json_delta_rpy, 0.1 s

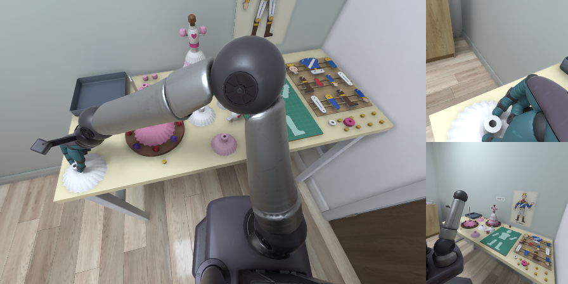R 212 582 51, -41 26 -88, 54 84 0, 14, tips 15 27 124, 15 67 125, 6 44 74, -10 41 66, -22 39 60. Base. Camera 9 158 547, 52 2 -86, 3 -100 0

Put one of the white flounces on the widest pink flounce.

{"arm": {"grip": 0.09, "thumb": {"thumb_x": 0.0, "thumb_y": 1.1, "thumb_z": 0.0}, "index": {"index_x": 0.1, "index_y": -1.8, "index_z": 0.0}}}
